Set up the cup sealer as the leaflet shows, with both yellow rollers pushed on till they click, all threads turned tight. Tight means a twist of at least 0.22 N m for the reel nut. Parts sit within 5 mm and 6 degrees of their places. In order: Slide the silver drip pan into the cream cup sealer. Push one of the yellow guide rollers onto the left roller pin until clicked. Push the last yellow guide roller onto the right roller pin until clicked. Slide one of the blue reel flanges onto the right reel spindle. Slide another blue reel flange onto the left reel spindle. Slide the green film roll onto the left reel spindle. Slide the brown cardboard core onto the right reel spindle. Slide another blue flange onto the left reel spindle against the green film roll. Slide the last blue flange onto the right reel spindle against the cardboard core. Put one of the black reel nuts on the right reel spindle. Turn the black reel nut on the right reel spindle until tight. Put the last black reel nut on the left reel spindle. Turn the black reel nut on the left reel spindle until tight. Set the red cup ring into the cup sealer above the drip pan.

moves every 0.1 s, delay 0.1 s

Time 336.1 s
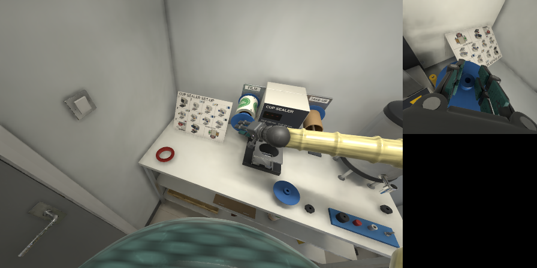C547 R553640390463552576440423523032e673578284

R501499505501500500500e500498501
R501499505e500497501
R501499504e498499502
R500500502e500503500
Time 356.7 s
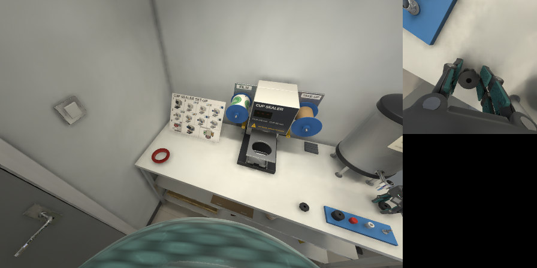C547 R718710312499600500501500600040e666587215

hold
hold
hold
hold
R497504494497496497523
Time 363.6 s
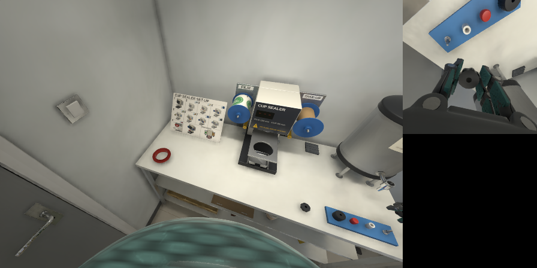C547 R694674297524585548452467582038e647598155

R467495525509484484500
R468495527509484484500
R469495528508485484500
R471495528507486484500e503516509
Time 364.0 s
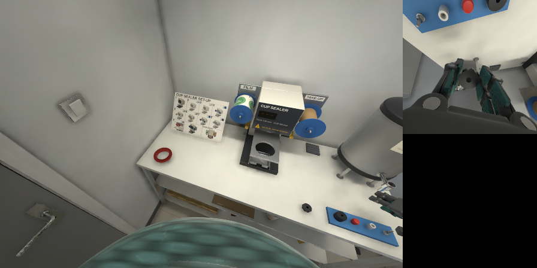C547 R685669308531570565427474563038e651604153

R473495529507487483500e503518510
R475496529506487483500e503519512
R476495530505488483500e503522514
R478494529505489483500e502523515
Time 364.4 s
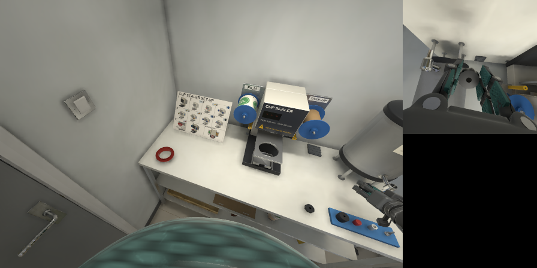C547 R679663321534554577411492546038e661614157

R478494529504489482500e503522517
R474490530504489480500e504521519
R469485530503490479500e506519522
R466483529503491479500
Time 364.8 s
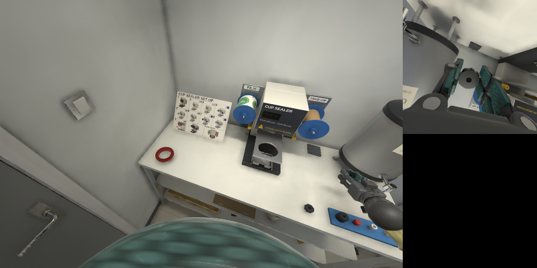C547 R665660334535540585406517531038e659623167

R465483529502492478500
R466484528501493477500e512506529
R468485528501493477500e513503531
R472486527501493477500e514498532
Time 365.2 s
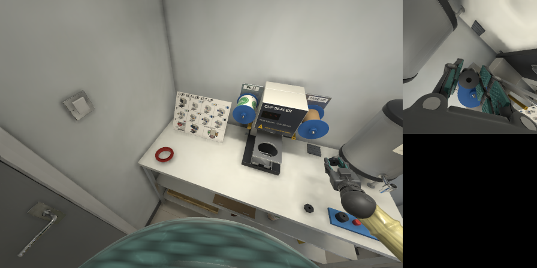C547 R651653346537525590415548521038e665626181

R476487525500494477500e516492533
R480489522500496478500e516489535
R486493518500497481500e514488532
R489494516499497484500e511488528
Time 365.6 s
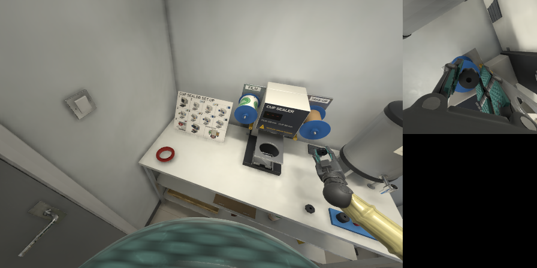C547 R644648356537512592434574516038e674622196

R487492516499497483500e510488529
R485491518499498482500e510490529
R488493518498498481500e507492528
R494495516498499482500
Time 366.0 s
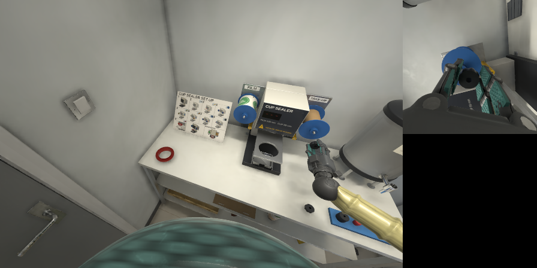C547 R639645365536503593460591512038e678617209

R499497511499500486500
R501499506499500491500
R501500503499499496500
R500499501
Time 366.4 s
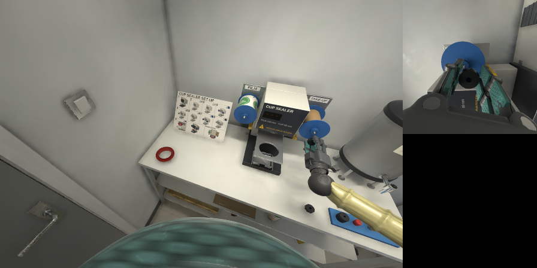C547 R639644367536500593470595511038e679617213

R499499500500500499500
hold
hold
hold
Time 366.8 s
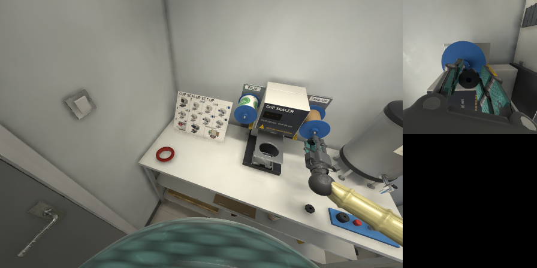C547 R639644367536500593471595511038e679616214

R502495502500501502500
R504489504500502503500
R504489504
R503491503501501501500
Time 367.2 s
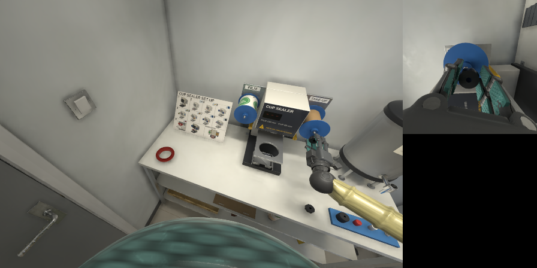C547 R641641369537501593469594512038e680614215

R502495502501501501500
hold
R499499500
hold
hold
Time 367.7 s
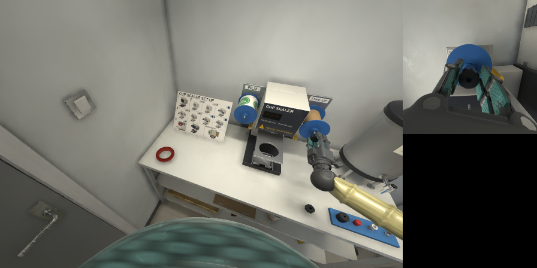C547 R642640369538501592468594513038e680614215

R500499502
R501499504
R501499505
R500499505
